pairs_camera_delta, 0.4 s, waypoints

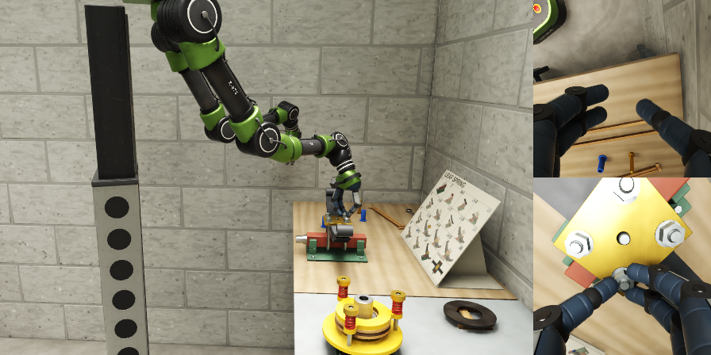R 272 121 1474, -3 96 27, -70 -21 68, 6, tips 0 -12 143, 12 13 146, -12 9 147. L 112 -76 1936, -2 98 20, 37 -18 91, 25, tips 0 22 146, 12 -21 146, -12 -21 146. Base. Camera 1435, 1 -97 -23

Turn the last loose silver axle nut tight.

R: position x=-1 y=+4 z=-1 rotation rx=-1.1 ry=+23.4 rz=+5.5 grip=-6 thumb thumb_x=+0 thumb_y=+33 thumb_z=-22 index index_x=+0 index_y=-27 index_z=-15 middle middle_x=+0 middle_y=-32 middle_z=-20 | L: position x=+0 y=+0 z=+0 thumb thumb_x=+0 thumb_y=+0 thumb_z=+0 index index_x=+0 index_y=+0 index_z=+0 middle middle_x=+0 middle_y=+0 middle_z=+0 | base forward=+0 left=+0 turn_left=+0.0
